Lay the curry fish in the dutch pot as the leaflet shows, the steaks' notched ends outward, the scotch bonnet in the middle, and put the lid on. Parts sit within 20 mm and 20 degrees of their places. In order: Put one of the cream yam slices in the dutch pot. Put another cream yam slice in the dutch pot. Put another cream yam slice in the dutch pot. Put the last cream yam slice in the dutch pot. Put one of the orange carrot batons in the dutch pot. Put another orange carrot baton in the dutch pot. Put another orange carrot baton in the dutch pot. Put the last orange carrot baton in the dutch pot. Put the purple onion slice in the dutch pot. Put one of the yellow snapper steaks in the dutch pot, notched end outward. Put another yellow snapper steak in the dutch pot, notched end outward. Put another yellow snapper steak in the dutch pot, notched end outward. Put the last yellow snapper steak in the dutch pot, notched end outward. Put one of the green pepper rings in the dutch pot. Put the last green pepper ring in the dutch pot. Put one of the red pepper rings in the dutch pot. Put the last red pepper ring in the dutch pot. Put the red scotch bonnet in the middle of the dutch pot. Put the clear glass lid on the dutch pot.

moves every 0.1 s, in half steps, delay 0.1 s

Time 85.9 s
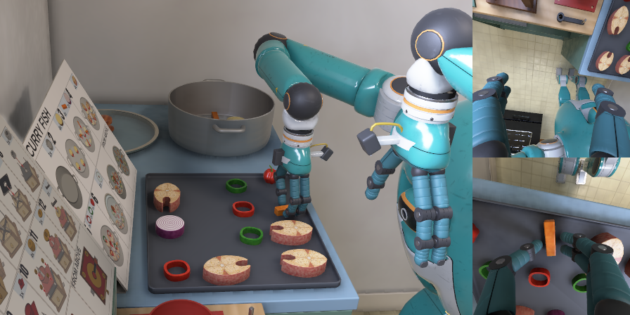C527 R540656507500600499538500408028t500477646i512522647m488522647e529598581 L561598405500600500472500596126t500575645i512426647m488426647e613566359

R500500500
hold
Rt500504500i500496500m500496500
Rt500511500i500488500m500488500
Rt500503499i500498499m500498499
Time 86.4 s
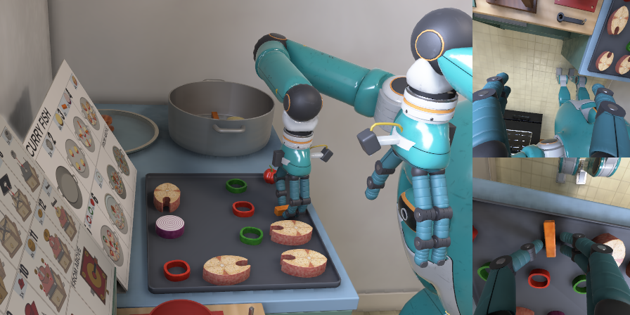C527 R540657507500600499538500408024t500479646i512520647m488520647e529598581 L561598405500600500472500596126t500575645i512426647m488426647e613566359

Rt500502500i500498500m500498500
Rt500501500i500499500m500499500
Rt500505499i500496499m500495499
Rt500505499i500495499
hold
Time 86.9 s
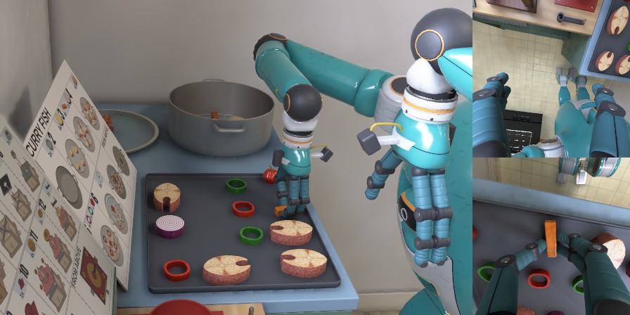C527 R540657507500600499538500408013t500485645i512515646m488515646e529598581 L561598405500600500472500596126t500575645i512426647m488426647e613566359

hold
Ri500497499
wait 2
R499478502502500501500
R495452507502498501500
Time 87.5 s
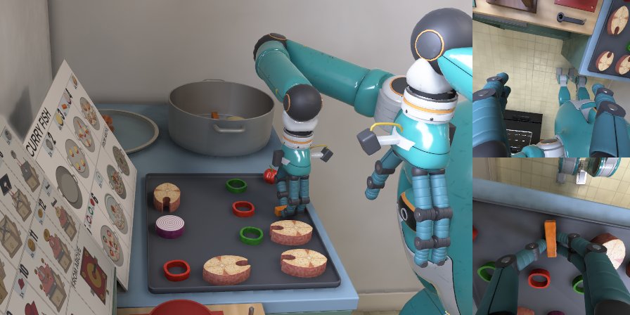C527 R540656507500600500538500408013t500485645i512515646m488515646e529598581 L561598405500600500472500596126t500575645i512426647m488426647e613566359

R481436533500488500500
R466430566501476498500
R456436588501468498500
R452448597501462498500
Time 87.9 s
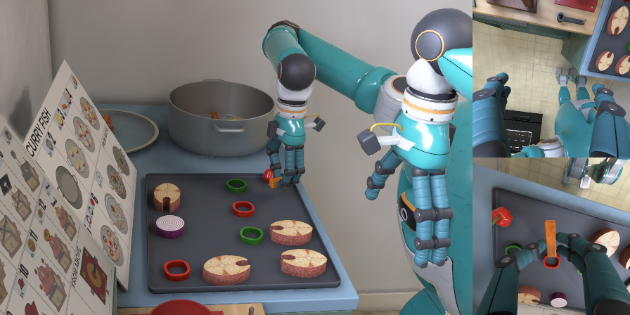C527 R535642517500600500549500413013t500485646i512515646m488515646e535592589 L561598405500600500472500596126t500575645i512426647m488426647e613566359

R449456600501454498500
R448462604503450499500
R448466604503448499500
R445468605501446498500
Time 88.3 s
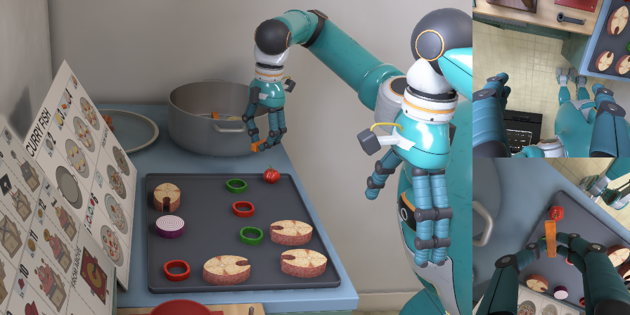C527 R523633539500600500575500434013t500485646i512515646m488515646e553587604 L561598405500600500472500596126t500575645i512426647m488426647e613566359

R446468604501444498500
R448470604502444501500
R447470602500446500500
R450476599501450498500
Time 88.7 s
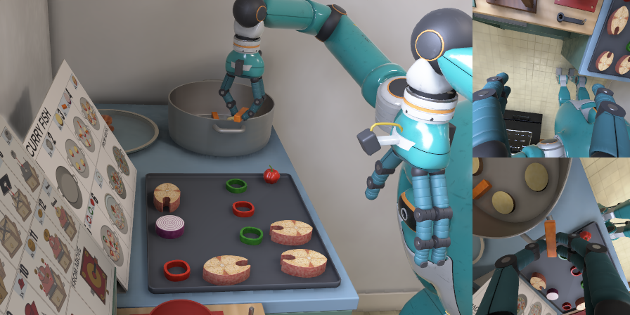C527 R511626562500600500595500470013t500485646i512515646m488515646e564584610 L561598405500600500472500596126t500575645i512426647m488426647e613566359

R459510579502456501500
R471552553502462501500
R482588532502464501500
R492608516502468501500
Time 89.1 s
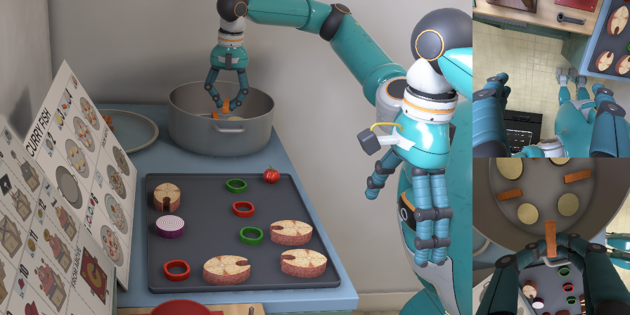C527 R503631577500600500600500501013t500485646i512515646m488515646e567583611 L561598405500600500472500596126t500575645i512426647m488426647e613566359

R498600506502478501500
R499580502500490500500
R500556500
R500542500
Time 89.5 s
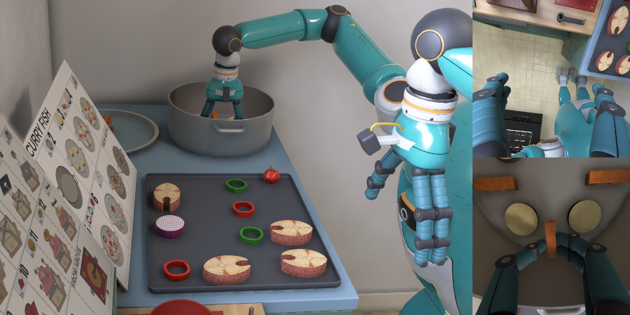C527 R502651578500600501599499514013t500485646i512515646m488515646e568584612 L561598405500600500472500596126t500575645i512426647m488426647e613566359

R501526498499500502500
R501516498
R500506500
hold
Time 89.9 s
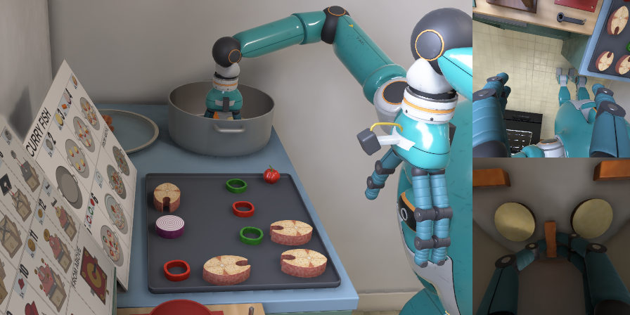C527 R502656578500600500599500514013t500485646i512515646m488515646e567585612 L561598405500600500472500596126t500575645i512426647m488426647e613566359

hold
Rt500502499i500499500m500499500
R500498500t500501500i500499500m500499500
R500496500t500498500i500502500m500502500
R500492500t500497500i500503500m500503500
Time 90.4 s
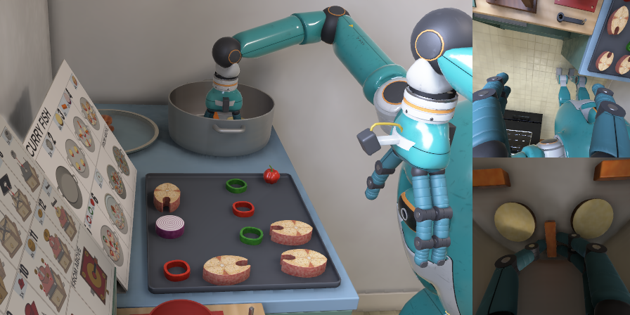C527 R502656578500600500599500514014t500484646i512515647m488515647e567585612 L561598405500600500472500596126t500575645i512426647m488426647e613566359

R500476500t500496500i500504500m500504500
R500456500t500492500i500508500m500508500
R500422500t500485500i500515500m500515500
R499392497t500478500i500522500m500522500
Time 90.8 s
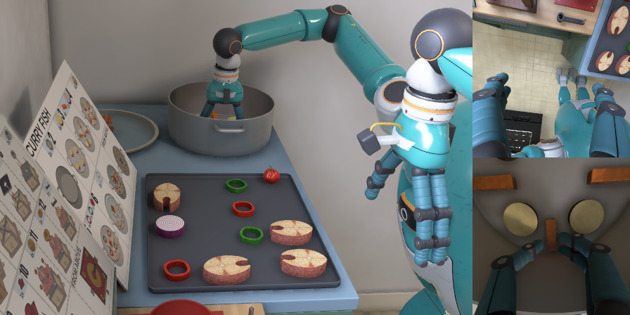C527 R502649578500600500599500514027t500478646i512521647m488521647e568584612 L561598405500600500472500596126t500575645i512426647m488426647e613566359

R498378495
R498380489
R494388481
R491402467501502498500
